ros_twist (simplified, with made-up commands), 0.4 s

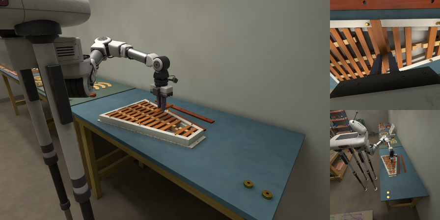R 585 -135 103, 0 1 -100, 0 -100 -1, 18. Base. Camera -69 -745 468, 69 61 -39, 67 -75 -1

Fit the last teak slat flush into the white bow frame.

twist: {linear: {x: -0.081, y: -0.223, z: -0.020}, angular: {x: 0.00, y: 0.00, z: 0.00}}
gripper: {position: 0.000}
cmd_vel: {linear: {x: 0.000, y: 0.000}, angular: {z: 0.000}}
